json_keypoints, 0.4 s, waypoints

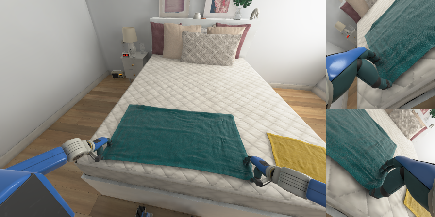R 437 -379 28, 1 0 -100, 100 -1 1, 64, tips 15 7 124, 21 86 125, 4 86 125. L 432 387 27, 0 0 -100, -100 1 0, 64, tips 15 -7 125, 21 -86 125, 4 -86 125. Base. Head 9 41. Camera 135 13 665, 74 11 -66, 15 -99 0
{"right": {"points": [436.8, -379.7, 148.3, 395.5, -379.2, 28.1, 479.3, -379.8, 28.5], "thumb": [14.9, 7.4, 124.2], "index": [21.0, 86.2, 125.3], "middle": [4.0, 86.2, 125.0]}, "left": {"points": [432.9, 387.2, 147.2, 390.6, 387.2, 27.4, 474.1, 386.6, 27.0], "thumb": [15.2, -7.4, 124.5], "index": [21.3, -85.9, 125.4], "middle": [3.8, -86.0, 125.5]}, "base": [0.0, 0.0, 0.000], "head": [0.150, 0.722]}

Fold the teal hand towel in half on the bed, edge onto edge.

{"right": {"points": [436.0, -379.5, 136.5, 394.5, -379.0, 16.3, 478.7, -379.5, 16.8], "thumb": [15.0, 7.5, 124.2], "index": [20.7, 86.2, 125.1], "middle": [4.1, 86.6, 125.5]}, "left": {"points": [432.5, 386.7, 135.7, 390.2, 386.7, 15.9, 473.6, 386.2, 15.5], "thumb": [15.3, -7.6, 124.5], "index": [21.2, -85.7, 125.4], "middle": [3.9, -86.2, 125.5]}, "base": [0.0, -0.1, 0.000]}
